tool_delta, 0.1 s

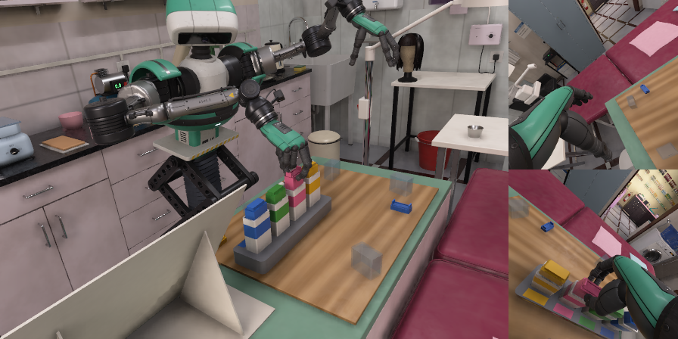R 64 386 833, 2 100 -3, 79 -3 -61, 21, tips 15 30 123, 24 66 125, 6 66 125, -10 42 56, -22 42 51. L 327 181 1115, 0 100 -1, -80 1 60, 96, tips 15 12 123, 21 -106 124, 4 -106 125, -13 -107 122, -28 -104 102. Base. Camera 546, -3 40 91, 100 9 0

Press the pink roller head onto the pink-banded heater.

R500500500500500500486t501505498i499497500m500497499r500500501l500500500 L500500500
